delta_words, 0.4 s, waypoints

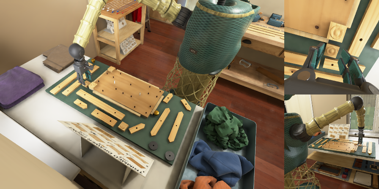R -349 751 757, 0 100 0, -51 0 -86, 53. Base. Camera 825, 5 76 65, 100 -7 0

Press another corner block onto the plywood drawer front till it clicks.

R left 1 down 14 away 1 ccw 1 B500500500
